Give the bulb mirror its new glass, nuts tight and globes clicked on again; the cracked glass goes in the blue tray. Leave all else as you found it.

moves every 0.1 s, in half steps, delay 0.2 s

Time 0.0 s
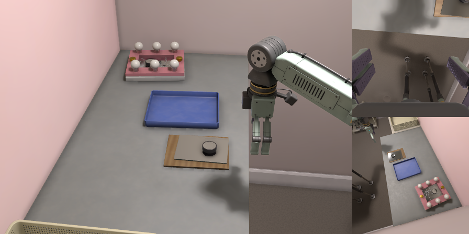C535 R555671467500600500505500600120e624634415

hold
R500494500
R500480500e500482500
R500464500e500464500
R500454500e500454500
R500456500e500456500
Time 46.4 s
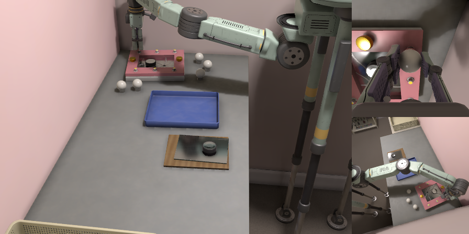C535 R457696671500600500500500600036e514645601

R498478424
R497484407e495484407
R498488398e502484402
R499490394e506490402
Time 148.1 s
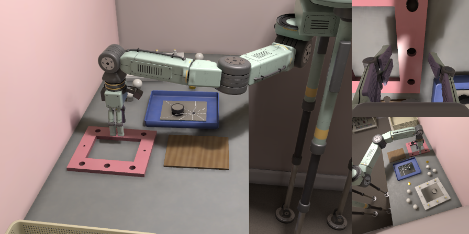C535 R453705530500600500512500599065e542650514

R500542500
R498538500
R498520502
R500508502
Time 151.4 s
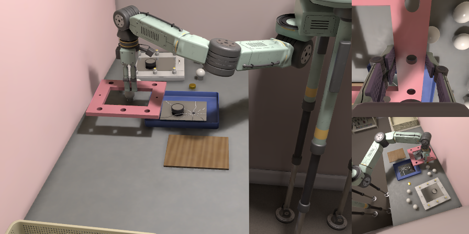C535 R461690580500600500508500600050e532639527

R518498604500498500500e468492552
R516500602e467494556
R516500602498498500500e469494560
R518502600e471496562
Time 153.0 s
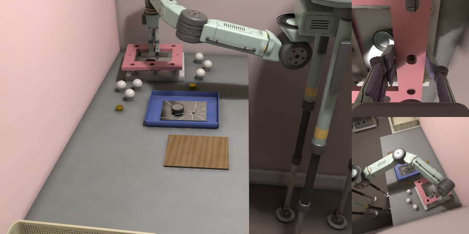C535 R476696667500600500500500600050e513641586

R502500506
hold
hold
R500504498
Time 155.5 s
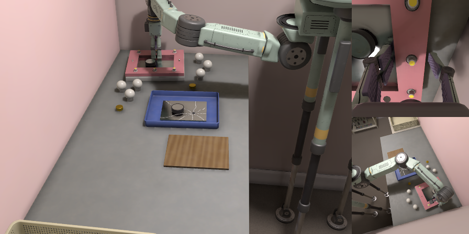C535 R477705670500600500500500600064e512645587

R525450460500492500476
R539464437500484500500
R551478420500478498500e514470405
R553490410500474498500
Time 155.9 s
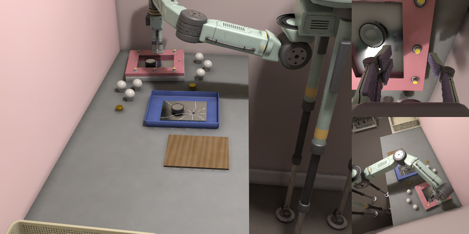C535 R480695664499600500495500600062e514639578

R556496406500474498500
R558502408500474498500
R557506410498472498500e536484407
R558510408498472498500e541484409
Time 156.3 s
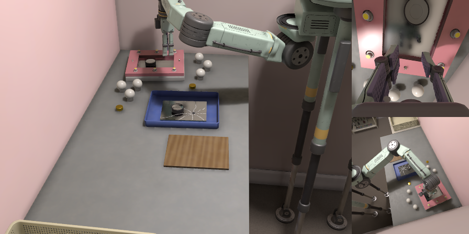C535 R492693645499600501477499597040e519635556

R555512410500474498500e545492411
R553518410500474498500e549498414
R553522414498474498500e553500420
R550528422498472498500e552502428
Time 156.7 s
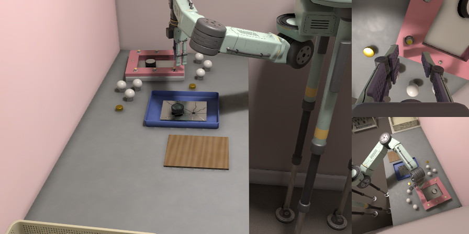C535 R503695628499600500460499592040e526632540

R542534433500474498500e547506440
R528534456500478498500
R514532475498484498500
R507520491498490498500
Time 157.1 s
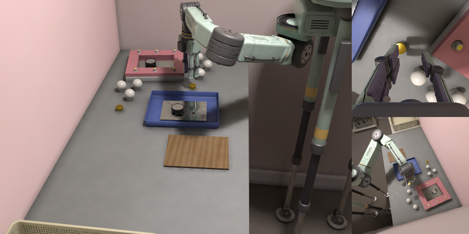C535 R514702610499600500441499581040e539633522

hold
R500500500500500500500
hold
R500504500
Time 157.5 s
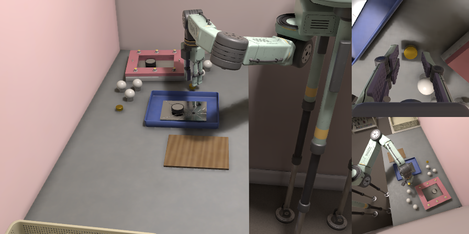C535 R515705608500600500436500577040e539634522

R500518500
R498534500
R498532502
R500518502
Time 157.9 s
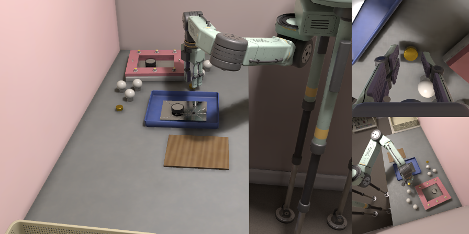C535 R515709608500600500436500577040e538636522

hold
R500502498
R500500500500500500479
R500500500
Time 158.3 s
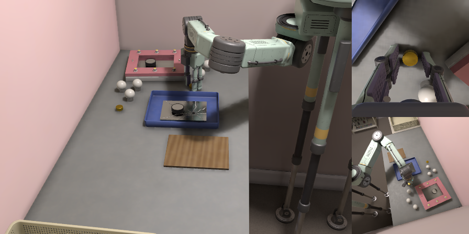C535 R515711608500600500436500577040e538637522

hold
hold
hold
hold
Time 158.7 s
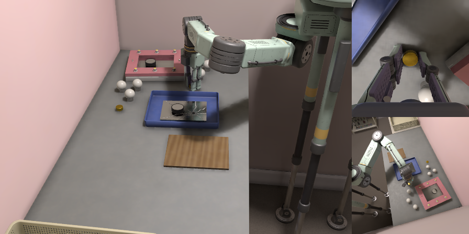C535 R515711608500600500436500577026e538637522

hold
R500500500500500500492
hold
hold
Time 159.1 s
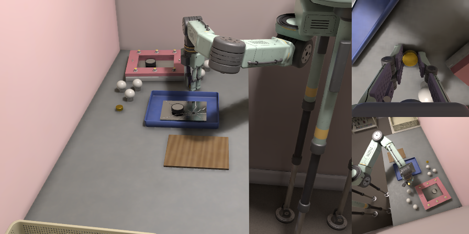C535 R515711608500600500436500577025e538637522

hold
hold
R500480502
R497460508500496500500e506476504
R490444529500486500500e490472523
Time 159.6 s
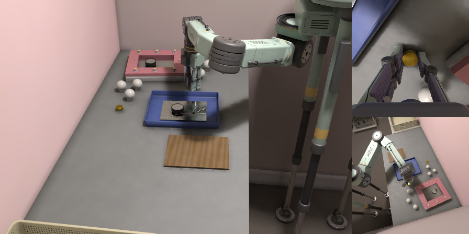C535 R515711608500600500436500577025e538637522

R484440555500478500500e464494543
R476448578500472500500e447500566
R470458594500468500500e445484586
R468470600500468500500e450480594
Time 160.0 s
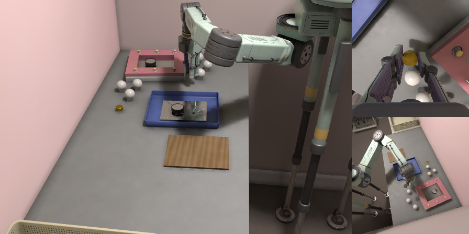C535 R512699616500600500427500569025e535634527

R466478602502468502500e448508596
R468494594502468502500e455520587
R473506584502468502500
R481516561500474502500
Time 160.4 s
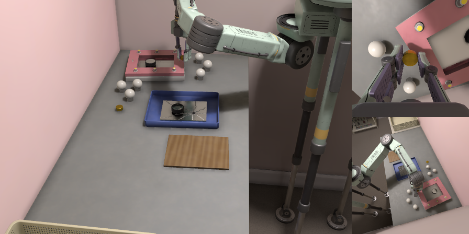C535 R505693638500600500413501549025e523632547

R489524535500480500500
R495518514502488500500
hold
R500500498
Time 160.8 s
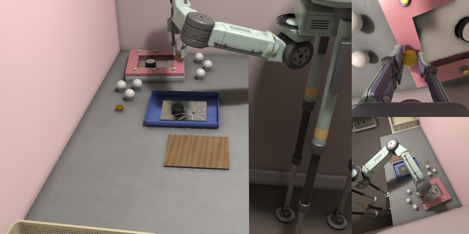C535 R502697650501600499405501533025e517634561

hold
R500502500500498500500
R500506500500484500500
R500510500500472500500
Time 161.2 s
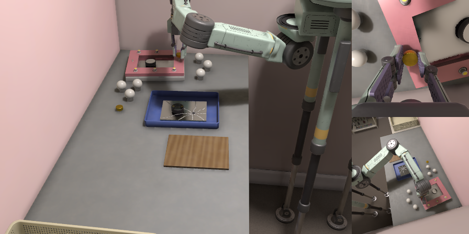C535 R502697650500600500405500531025e517635561

R498512500500480500500
R500514500
R500512498
R500510498
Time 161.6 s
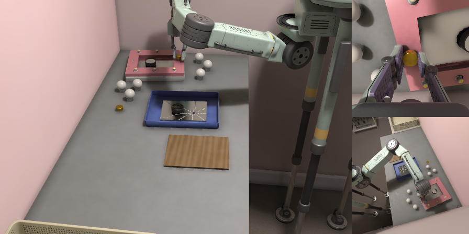C535 R501700650500600500402500518025e517636561

R500506500
hold
hold
R500502500500546500500e498506502
R500502500500592500500
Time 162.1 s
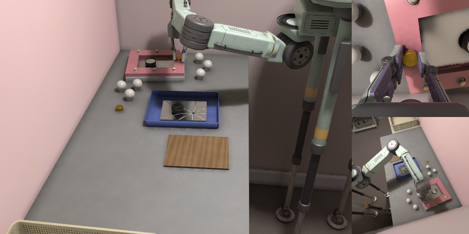C535 R502701650500600500402500519025e517636560

R500502500500610500500e494522500
R500502500500612500500
R500502500500612502500e494524500
R500502500500610500500
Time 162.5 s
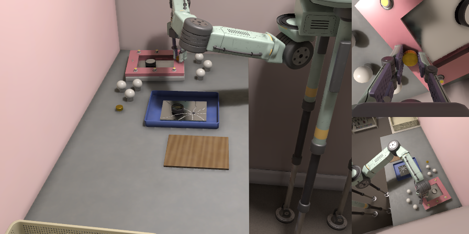C535 R502701650500600500425500566025e516639560

R500502500500612500500e496520496
R500502500500610500500
R500502500500610500500e496520500
R500502500500610500500
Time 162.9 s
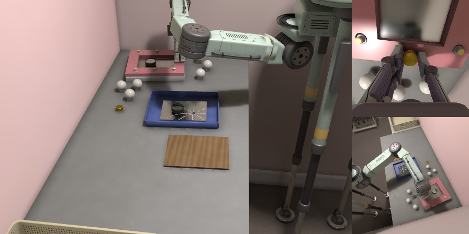C535 R502701650500600500509500600025e515645561

R498502498500612500500e498516498
R498502498500612500500
R498502498500614500500e498516498
R498502500500612500500
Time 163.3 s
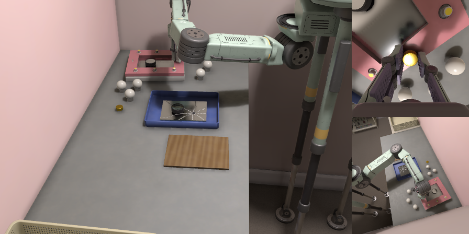C535 R502701650500600500579500561025e514649561

R498502500500608500500e498514498
R498502500500608500500
R498502500500610500500
R498502500500610500500e498516502
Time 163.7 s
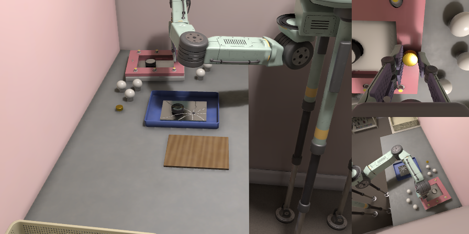C535 R502701650500600500598500482025e513652561

R498502500500610500500e500506498
R498502500500612500500
R498502500500610500500e498514504
R498502500500610500500
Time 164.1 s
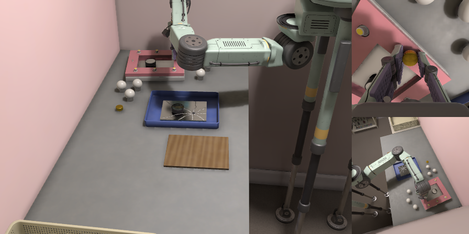C535 R502701650500600500553500415025e513655561

R498502500500610500500e500504498
R498502500500610500500e502484496
R498502500500614500500e502478498
R498502500500612500500e502488496
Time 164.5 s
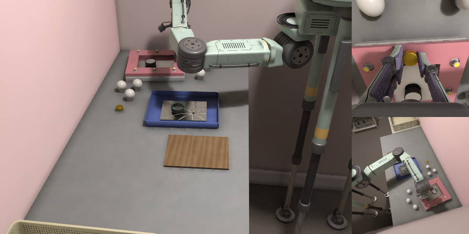C535 R502701649500600500484500401025e513657561

R498502500500610500500
R498502500500604500500e498512504
R498502500500564500500
R500502502500522500500
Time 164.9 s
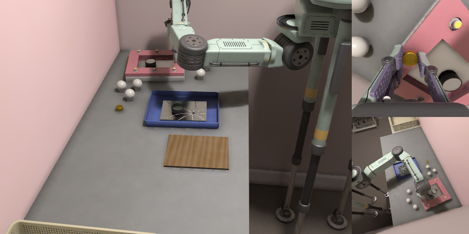C535 R502701649500600500411500455025e513655561

hold
hold
R498502500500498500510
R498502500500498500508
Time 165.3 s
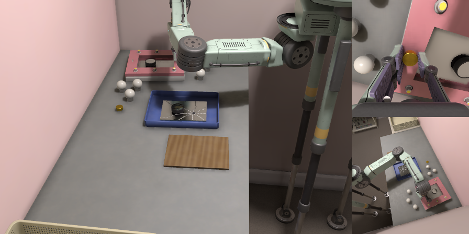C535 R502701649500600500404500473025e513656561

hold
hold
R502498500500492500500
R500498500500454500500
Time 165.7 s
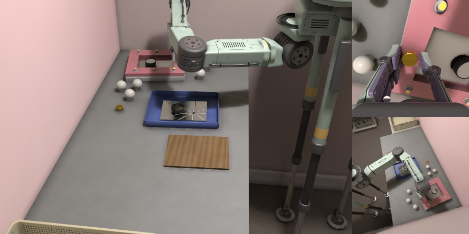C535 R501701649500600500404500472033e513656561

R500500500500414500500e502486496
R500500500500392500500
R500500500500390500500
R500498500500390500500e502484496
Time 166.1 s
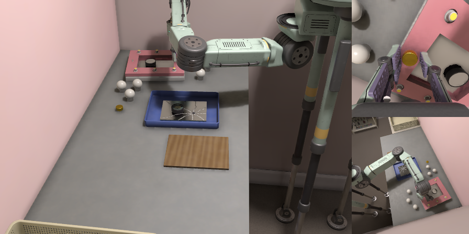C535 R501701649500600500425500434033e513654561

R500500500500388500500
R500500500500390500500e502484498
R500500500500388500500
R500500500500388500500e502486500
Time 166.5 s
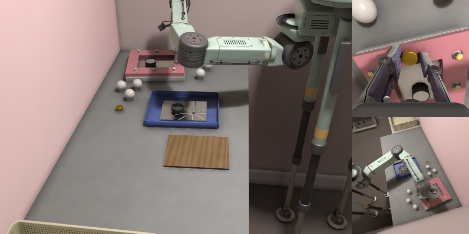C535 R501701650500600500498500400033e514651561

R500500500500390500500e504480496
R500500500500388500500
R500498500500390500500e504480496
R500500500500388500500
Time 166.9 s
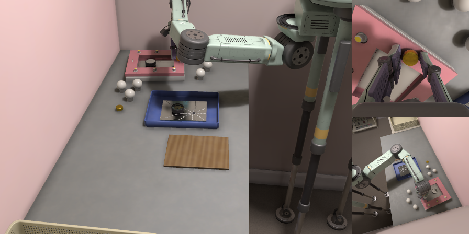C535 R501701649500600500573500431033e514648560

R500500500500390500500e504480498
R500500500500388500500
R500500500500388500500e504480500
R500500500500390500500e506476498
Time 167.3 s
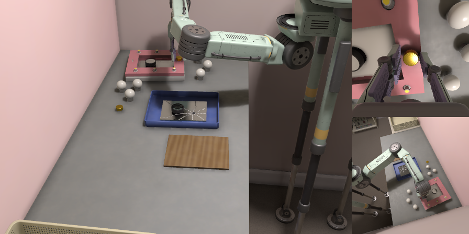C535 R501701650500600500600500507033e515643560

R500498500502388500500
R500500500500388500500e506476500
R500500500500390500500e508470503
R500500500500390500500
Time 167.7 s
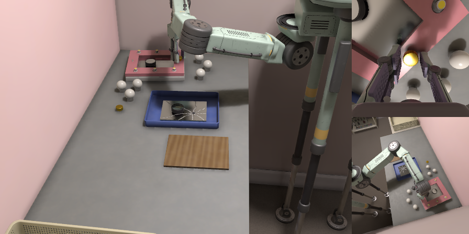C535 R501701649500600500561500579033e516638560

R500500500502390500500e508474501
R500498500502390500500e502494498
R500498500500388498500
R500500500500388498500
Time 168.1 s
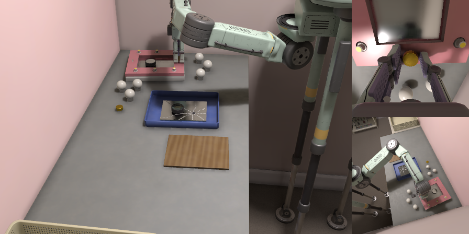C535 R501701650499600500483500599033e517634561

R500500500500390500500e498504500
R500500500500388500500
R500502500500398500500
R500500500500436500500
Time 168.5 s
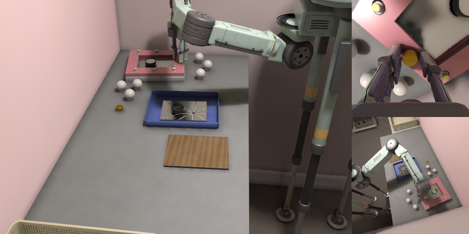C535 R502701650500600500416500554033e517634561

R500498500500476500500
hold
R500500500500500500490
hold
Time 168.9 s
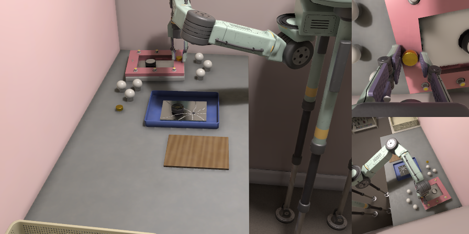C535 R501701650500600500401500517033e518632561

hold
hold
R500500500500508500500
R500500500500546500500
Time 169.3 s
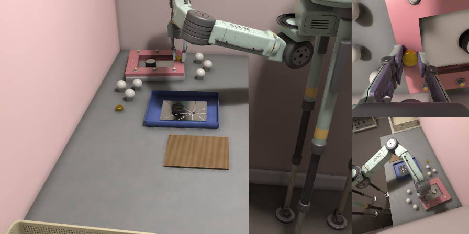C535 R502701650500600500401500517026e518632561

R500500500500588500497e494522498
R500500500500606500500
R500500500500608500500e492528497
R500500500500610500500e494522498
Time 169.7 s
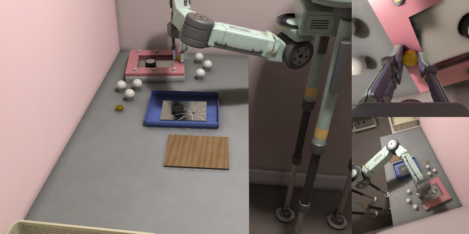C535 R502701650500600500419500558026e517637561

R500500500500610500500
R500500500500612500500e494524498
R498500500500610500500
R498500500500612500500e496520498
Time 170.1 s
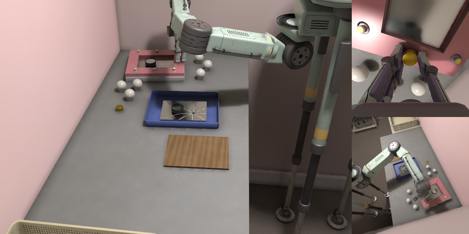C535 R502701650500600500487500599026e515642560

R498500500500610500500
R498500500500610500500e496520500
R498500500500610500500
R498500500502612502500e498514498
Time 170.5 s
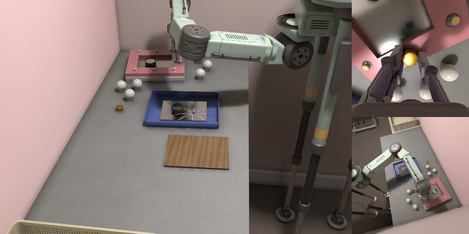C535 R502701650500600500564500577026e514647561

R498500500502610500500
R498500500500610500500e498514500
R498500500500612502500
R498500500500612502500e498514504
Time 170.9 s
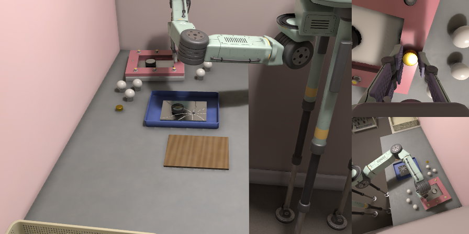C535 R502701650501600500600499504026e514651561

R498500500500610500500
R498500500500612500500e498512502
R498500500500610500500
R498500500500608502500e500504498
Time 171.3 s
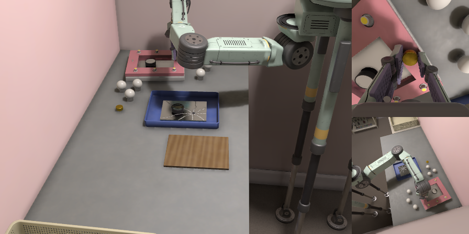C535 R502701650501600500577499436026e513653561

R498500500502610500500
R498500500500610500500
R498500500500610500500e500506500
R498500500502610502500e502482496
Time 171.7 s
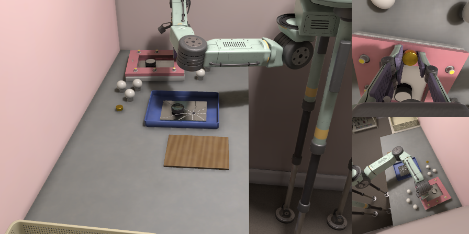C535 R502701649501600500494500400026e513657562

R498498500502612502500e502476496
R500498500500610500500e500490500
R500498500500604500500
R500498500500566500500
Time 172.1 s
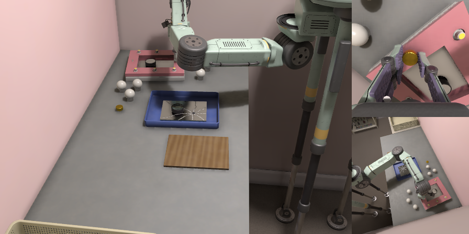C535 R502701650500600500423500437026e513654561

R500498500500526500500e500498502
hold
hold
hold
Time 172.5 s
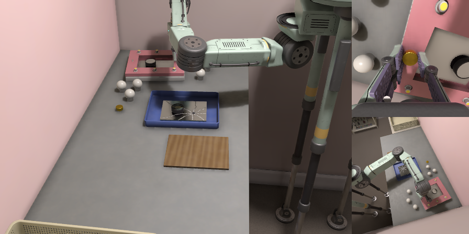C535 R502701650500600500404500472026e513655561

hold
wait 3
R500496500500500500508
hold
hold
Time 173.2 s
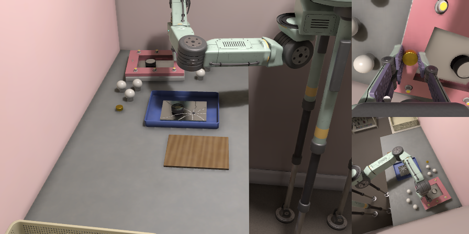C535 R501701650500600500404500472027e513655561

R500502500
R500502500500474500500
R500500500500430500500e502488496
R500500500500400500500
